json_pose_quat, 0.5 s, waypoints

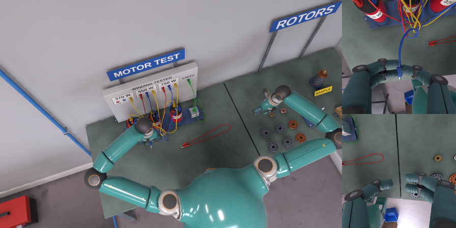R 392 -382 193, 10 19 -98, 0 -98 -19, 22, tips 0 -20 130, 12 19 131, -12 19 130. L 406 230 239, 4 0 -100, -18 -98 -1, 4, tips 0 12 130, 12 -8 130, -12 -10 131. Base. Camera -91 204 1548, 42 -8 -90, -30 -95 -5
{"right": {"position": [0.392, -0.382, 0.193], "rotation": [0.097, -0.994, 0.003, -0.048], "gripper": 0.022, "thumb": [0.000, -0.020, 0.130], "index": [0.012, 0.019, 0.131], "middle": [-0.012, 0.019, 0.130]}, "left": {"position": [0.406, 0.230, 0.239], "rotation": [0.003, -0.995, 0.093, -0.022], "gripper": 0.004, "thumb": [0.000, 0.012, 0.130], "index": [0.012, -0.008, 0.130], "middle": [-0.012, -0.010, 0.131]}, "base": [0.000, 0.000, 0.000]}

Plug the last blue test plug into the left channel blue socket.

{"right": {"thumb": [0.000, -0.021, 0.129], "index": [0.012, 0.020, 0.130]}, "left": {"position": [0.423, 0.240, 0.308], "rotation": [-0.101, -0.948, -0.302, -0.018], "gripper": 0.000, "thumb": [0.000, -0.006, 0.117], "index": [0.012, 0.005, 0.122], "middle": [-0.012, 0.007, 0.121]}}
